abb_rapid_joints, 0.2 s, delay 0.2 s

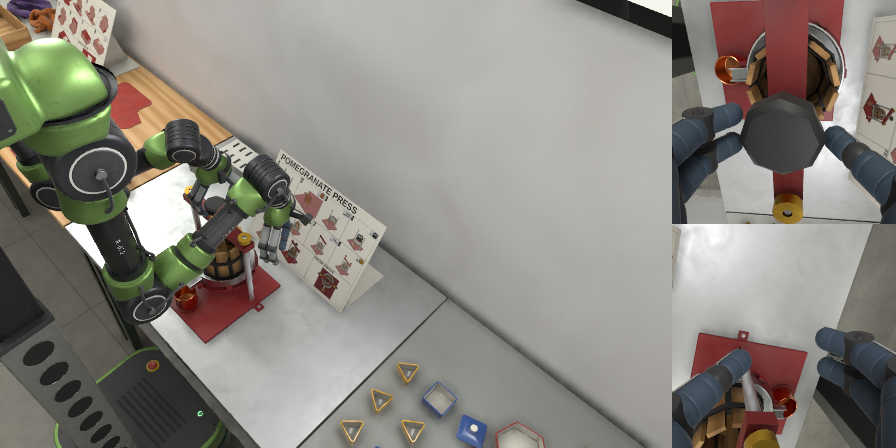R joints 12 -6 129 8 -102 150, 387 -304 312, -27 -18 -95, -90 -30 31, 45, tips 0 -32 146, 12 30 147, -12 31 147. L joints -50 7 115 -21 -93 -147, 385 -89 320, -9 2 -100, 98 -18 -9, 56, tips 0 37 145, 12 -37 146, -12 -36 147. Torso joints 825. Base. Camera -143 -861 1291, 53 39 -75, 65 -76 6
T_ROB_R: MoveAbsJ [12.1,-5.7,128.9,8.0,-102.2,150.1], vmax, fine, tool0;
T_ROB_R: g_MoveTo 45.4;
T_ROB_R: Set_thumb [0.0,-32.0,145.7];
T_ROB_R: Set_index [11.5,30.2,147.0];
T_ROB_R: Set_middle [-11.5,30.8,146.7];
T_ROB_L: MoveAbsJ [-49.8,6.8,115.2,-21.5,-93.5,-147.1], vmax, fine, tool0;
T_ROB_L: g_MoveTo 56.2;
T_ROB_L: Set_thumb [0.0,36.8,145.3];
T_ROB_L: Set_index [11.5,-36.7,146.4];
T_ROB_L: Set_middle [-11.5,-36.4,146.6];
Set_torso [825.2];
Set_base [0.0,0.0,0.0];

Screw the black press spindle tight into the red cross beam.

T_ROB_R: g_MoveTo 45.7;
T_ROB_R: Set_thumb [0.0,-32.2,145.4];
T_ROB_R: Set_index [11.5,30.1,147.0];
T_ROB_R: Set_middle [-11.5,30.7,146.5];
T_ROB_L: MoveAbsJ [-50.2,7.3,114.7,-23.9,-95.2,-143.0], vmax, fine, tool0;
T_ROB_L: g_MoveTo 32.4;
T_ROB_L: Set_thumb [0.0,17.6,140.9];
T_ROB_L: Set_index [11.5,-21.3,143.5];
T_ROB_L: Set_middle [-11.5,-21.2,143.7];
Set_base [-0.2,0.1,0.0];
